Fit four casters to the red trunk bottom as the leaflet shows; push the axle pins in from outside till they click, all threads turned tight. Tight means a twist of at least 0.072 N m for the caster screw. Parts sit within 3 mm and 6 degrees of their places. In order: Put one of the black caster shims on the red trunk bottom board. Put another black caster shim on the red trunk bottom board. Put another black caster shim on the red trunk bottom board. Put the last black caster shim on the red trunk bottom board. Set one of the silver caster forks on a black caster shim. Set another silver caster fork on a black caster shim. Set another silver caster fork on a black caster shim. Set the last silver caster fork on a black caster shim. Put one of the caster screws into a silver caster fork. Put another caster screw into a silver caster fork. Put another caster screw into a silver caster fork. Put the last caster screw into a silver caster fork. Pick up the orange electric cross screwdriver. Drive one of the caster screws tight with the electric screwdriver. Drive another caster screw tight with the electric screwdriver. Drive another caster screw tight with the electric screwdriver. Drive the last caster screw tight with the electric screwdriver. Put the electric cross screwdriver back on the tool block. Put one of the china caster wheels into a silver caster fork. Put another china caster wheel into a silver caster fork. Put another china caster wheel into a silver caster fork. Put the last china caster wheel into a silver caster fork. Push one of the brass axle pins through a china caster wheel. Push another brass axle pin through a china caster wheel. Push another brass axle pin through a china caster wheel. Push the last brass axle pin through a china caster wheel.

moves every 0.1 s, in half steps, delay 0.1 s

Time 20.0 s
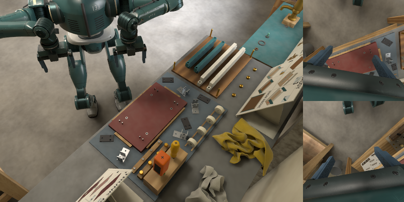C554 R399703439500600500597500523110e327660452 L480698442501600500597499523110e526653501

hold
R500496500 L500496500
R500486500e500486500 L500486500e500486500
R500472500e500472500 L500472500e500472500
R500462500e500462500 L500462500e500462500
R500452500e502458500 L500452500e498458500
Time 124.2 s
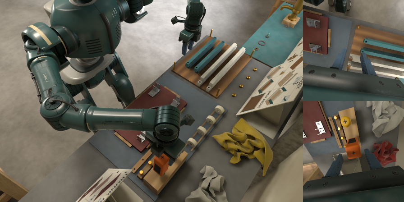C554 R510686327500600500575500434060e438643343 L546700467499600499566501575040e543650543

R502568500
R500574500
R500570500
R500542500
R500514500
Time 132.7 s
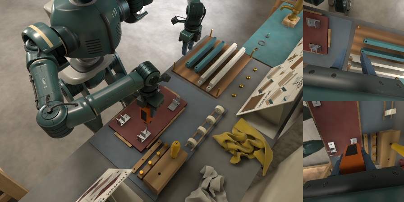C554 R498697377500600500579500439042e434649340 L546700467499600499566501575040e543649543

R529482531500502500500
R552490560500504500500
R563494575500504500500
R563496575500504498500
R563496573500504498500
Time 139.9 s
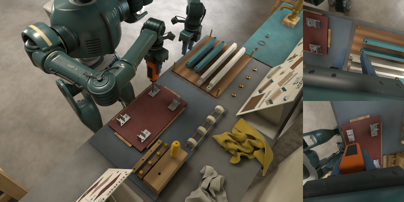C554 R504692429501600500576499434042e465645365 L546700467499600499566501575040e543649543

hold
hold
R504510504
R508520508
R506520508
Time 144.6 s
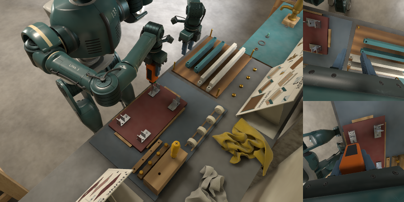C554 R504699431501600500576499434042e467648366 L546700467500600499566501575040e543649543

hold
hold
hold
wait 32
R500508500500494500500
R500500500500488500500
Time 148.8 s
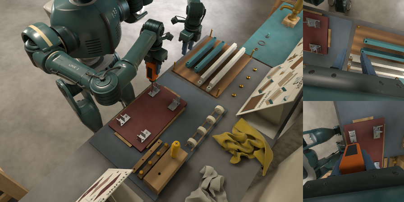C554 R504695430501600500579499438042e466646366 L546700467499600499566501575040e543649543

R494492492500512500500
hold
hold
hold
R502510506
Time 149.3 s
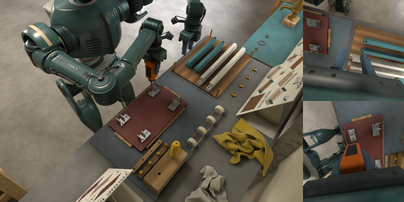C554 R503694429501600500575499434042e466645365 L546700467499600499566501575040e543649543

R506520508
R506520506
R502516502
R500516500
R500516500
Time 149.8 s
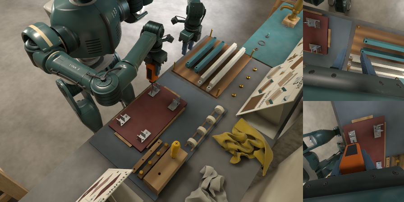C554 R504698431501600500575499434042e467647366 L546700467499600499566501575040e543649543

hold
R500512500
hold
R500512500502506500500
hold
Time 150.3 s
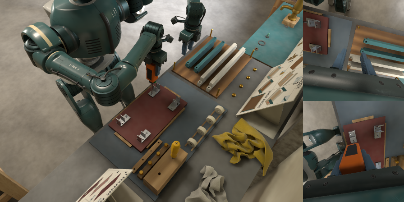C554 R504699431501600500576499436042e467648366 L546700467499600499566501575040e543649543

hold
hold
hold
hold
hold
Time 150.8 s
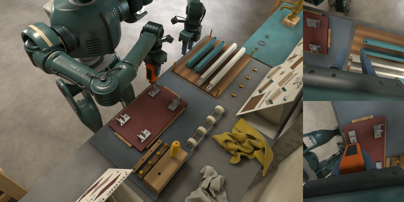C554 R504699431501600500576499435042e467648366 L546700467499600499566501575040e543649543

hold
hold
hold
hold
hold
hold
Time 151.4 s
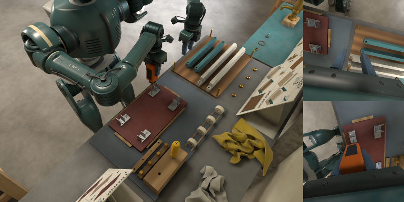C554 R504699431501600500576499435042e467648366 L546700467499600499566501575040e543649543

hold
hold
hold
hold
hold
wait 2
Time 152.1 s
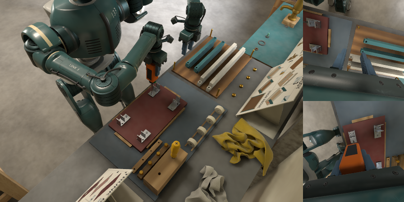C554 R504699431501600500575499434042e467648366 L546700467499600499566501575040e543649543

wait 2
R500506500500494502500
R500498500500488500500
R500492500
R500484500
R500476500
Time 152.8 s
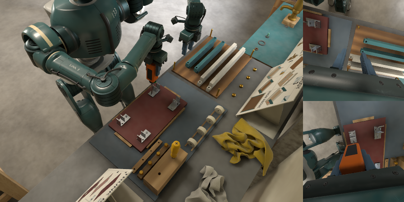C554 R504698431501600500579499438042e467647366 L546700467499600499566501575040e543650543

R494474496
R471482467
R445492434500502500500
R431496419502504502500
R431496419502504502500
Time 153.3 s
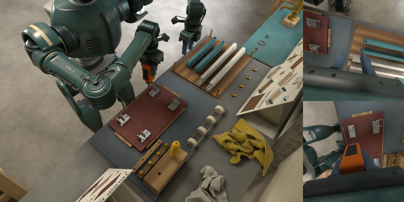C554 R498693424501600500578499438042e460645359 L546700467499600499566501575040e543649543

R433496421500504502500
R431496419500504500500e404496440
R429496419500504500500
R435496423500504502500
R460498454
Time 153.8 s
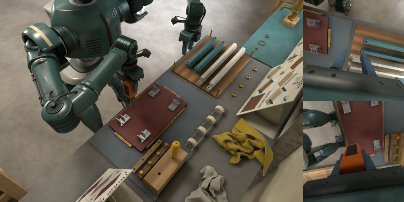C554 R479693402502600501576500434042e435646341 L546700467499600499566501575040e543650543

hold
R500498500498500500500
R502498500
R502500500
R506510504
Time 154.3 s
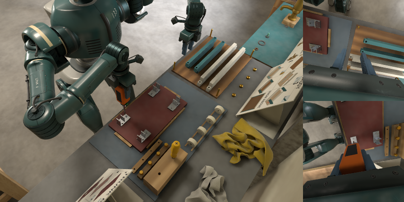C554 R474693396501600501575500434042e427647338 L546700467499600499566501575040e543650543

R510520506
R506518504
R502514502
R500514502
R500516500
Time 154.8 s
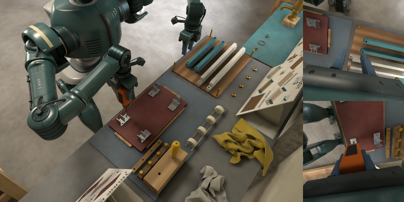C554 R475697397501600501575500434042e429649338 L546700467499600499566501575040e543650543

R502514498
hold
hold
R500516498
hold
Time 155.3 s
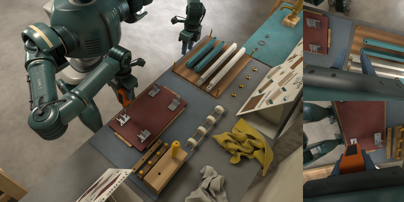C554 R475697397500600501575501434042e429650338 L546700467499600499566501575040e543650543

hold
hold
R502516498
hold
R500516498
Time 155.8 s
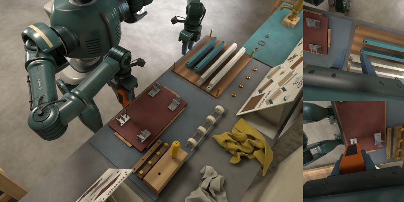C554 R475698397500600501575501434042e429650338 L546700467499600499566501575040e543650543

R500516498
hold
hold
R502516498
hold
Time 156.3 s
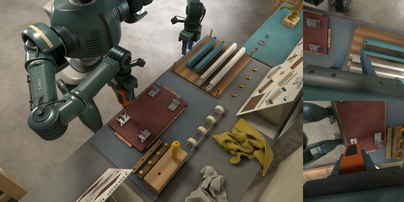C554 R475698397500600501575501434042e429650338 L546700467499600499566501575040e543650543

R500516498
hold
R500516498
hold
hold
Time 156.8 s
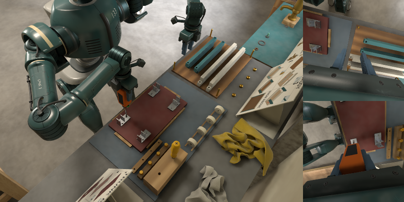C554 R475698397500600501575501434042e429650338 L546700467499600499566501575040e543650543

R500516500
hold
R502516498
R502516498
hold
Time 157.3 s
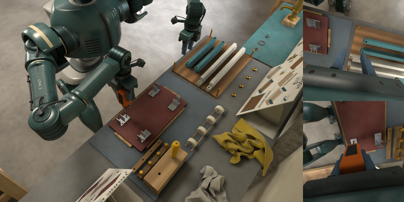C554 R475698397500600501575501434042e429650338 L546700467499600499566501575040e543650543

R500514498
hold
hold
hold
hold
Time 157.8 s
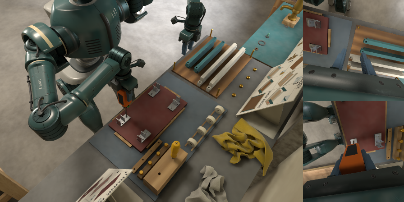C554 R475699397500600501576501435042e429651338 L546700467499600499566501575040e543650543

hold
hold
hold
hold
hold
hold
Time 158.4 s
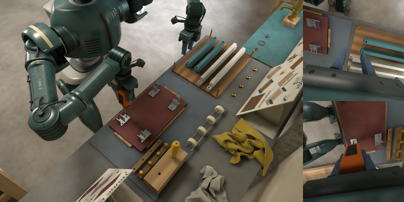C554 R475699397500600501576501435042e429651338 L546700467499600499566501575040e543650543

hold
hold
hold
hold
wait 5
R500506498500496498500
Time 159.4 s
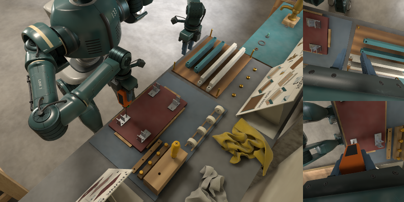C554 R475699397500600501575501434042e429651338 L546700467499600499566501575040e543650543

R500498498500490500500
R500492498500492500500
R500484500
R500476500
R500472500
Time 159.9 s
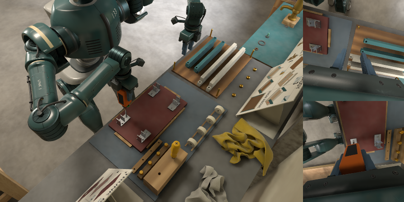C554 R475697397500600501578501438042e428650338 L546700467499600499566501575040e543650543

R500472500
R502472494
R520466461
R539464423
R550474402500502500500
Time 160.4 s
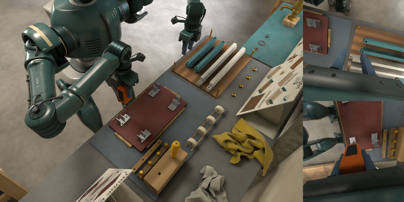C554 R477689393500600501578500438042e427646338 L546700467499600499566501575040e543650543

R552486392498504498500
R552492392e488496498
R554492390498502500500e500496500
R556492390498504500500e510496502
R556492390e522492507
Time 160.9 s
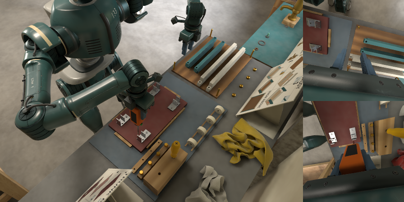C554 R491685364500600502577501436042e423646337 L546700467499600499566501575040e543649543

R554492390498502498500
R554492392498502498500
R556492390498504500500
R552492398
R532494439
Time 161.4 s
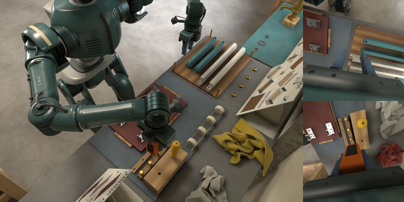C554 R505683334500600502575501434042e432644340 L546700467500600499566501575040e543650543

R511496480496500498500
hold
hold
hold
hold
R502498502
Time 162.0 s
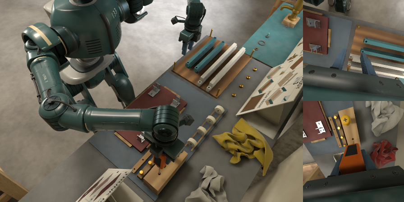C554 R509683326501600500575500433042e437643342 L546700467499600499566501575040e543650543

hold
hold
hold
R502506504
R502514506
R500518508
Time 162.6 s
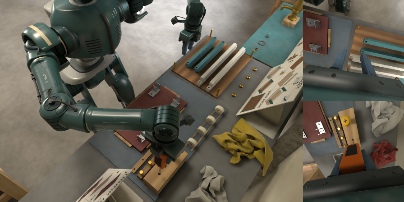C554 R509684326501600500575500433042e438643342 L546700467499600499566501575040e543650543

R500520506
R500522504
R500528502
R500538500
R500548500
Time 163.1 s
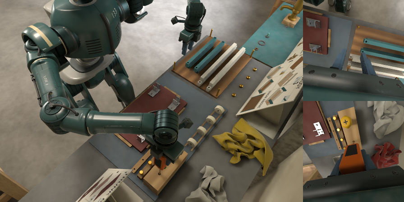C554 R510691327501600500575500433042e437646342 L546700467499600499566501575040e543650543

R500550500
R500548502
R500536502
R500522500
R500508500
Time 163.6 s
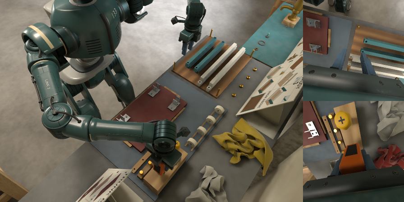C554 R509704327501600500575500433042e436653341 L546700467499600499566501575040e543650543

hold
hold
R500504500500500500518
hold
hold
hold
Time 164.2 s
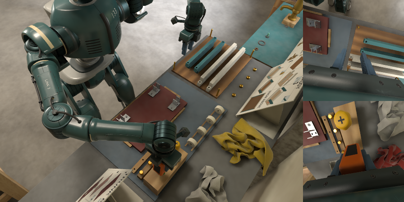C554 R509704327501600500575499433042e436653341 L546700467499600499566501575040e543650543

hold
R500500500
hold
hold
R500478500
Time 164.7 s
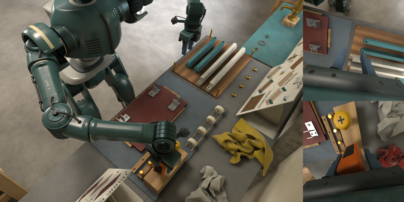C554 R509704327501600500575500433060e436653341 L546700467499600499566501575040e543650543

R500438500
R502410502500498500500
R504404506500494500500
R517430519496478500500
R538470540490452500500
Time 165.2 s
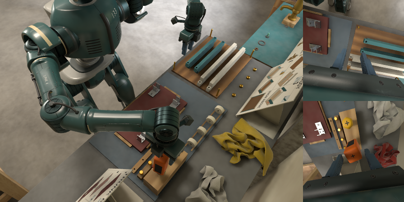C554 R510685328501600500577499436060e437645342 L546700467499600499566501575040e543650543

R552500554484434501475
R556508558484430499500
R556508560484430499500
R556508558484430499500
R556506558484430499500
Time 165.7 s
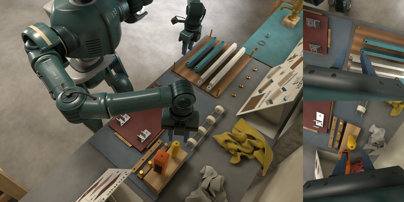C554 R525685343505599487600494494035e447643348 L546700467499600499566501575040e543650543

R556506560486430499500
R556508560486430497500
R558510560486430497500
R552524556486436499500
R544546548488446500500
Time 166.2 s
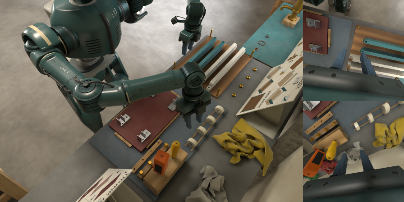C554 R541687359517597481582497558035e457643356 L546700467499600499566501575040e543650543

R531564533492462498500
R515574515496482498500
R504578502
R500580502
R500580500500500500500
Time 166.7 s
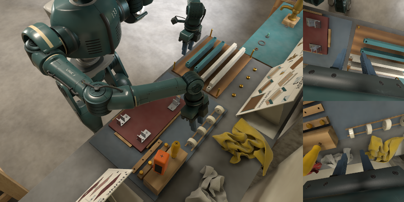C554 R546706365522596480566501575035e461651360 L546700467499600499566501575040e543650543

R500580500
R500580500
R500580502
R500562502
R500528500
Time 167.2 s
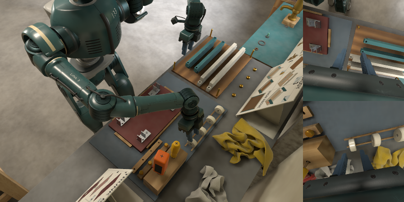C554 R546728365521596480566501575035e462662361 L546700467499600499566501575040e543650543

R500504498
hold
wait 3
R498500500
hold
hold
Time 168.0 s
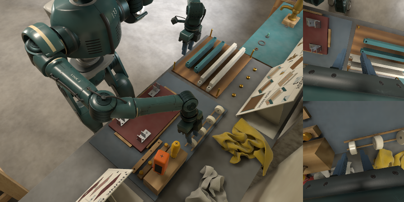C554 R546730365522596480566501575035e462664362 L546700467499600499566501575040e543650543

hold
R500506500
R500516500
R500524500
R502526500
R500516500
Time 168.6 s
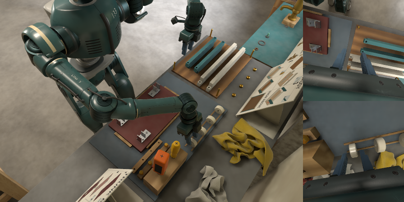C554 R546734365522596480566501575035e462665362 L546700467499600499566501575040e543650543

R500506502
hold
R500500500502500500480
hold
R500500500
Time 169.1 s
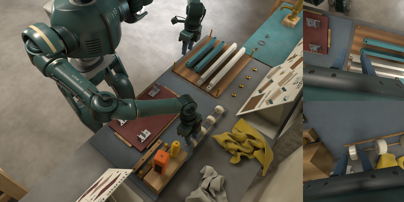C554 R546735365522596480566500575029e462667363 L546700467499600499566501575040e543650543

hold
hold
hold
hold
hold
